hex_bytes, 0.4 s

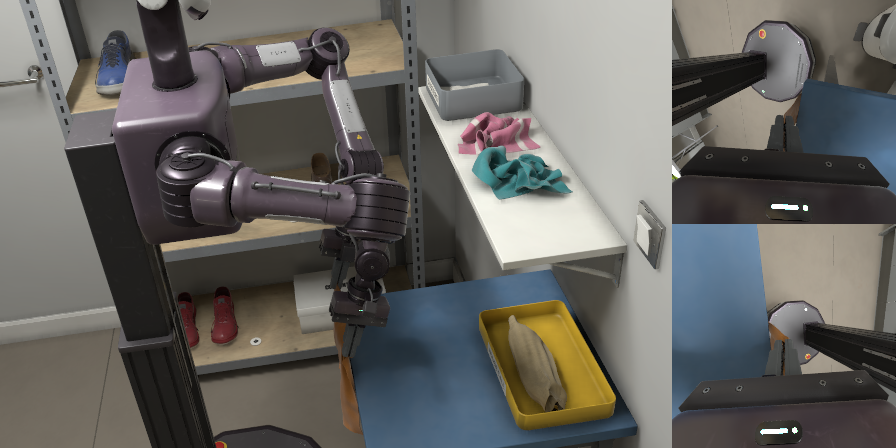R -76 1124 1170, -30 93 -21, -94 -33 -11, 3. L -102 1125 1390, -31 93 -21, 94 33 11, 2. Base. Camera 1207, -5 57 82, 100 9 0

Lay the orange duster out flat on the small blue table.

7CC54691AA1B7F6857F3D826AB09175D87FD86BFFF800800800
